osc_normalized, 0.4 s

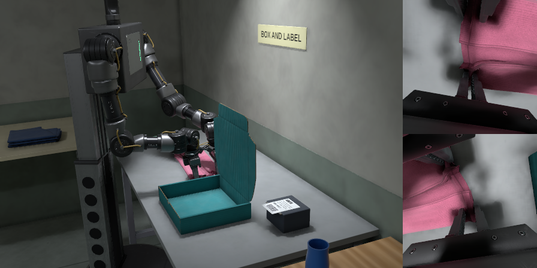R 387 -67 16, 9 14 -99, 35 -93 -10, 22. L 486 -7 17, 7 4 -100, -35 94 1, 8. Base. Camera 647 -1800 781, -12 94 -30, 99 12 -4

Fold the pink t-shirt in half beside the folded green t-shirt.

[-0.006, 0.026, -0.006, 0.005, -0.004, 0.000, 0.74, 0.000, 0.000, 0.000, 0.000, 0.000, 0.000, 0.85, 0.000, 0.000, 0.000]
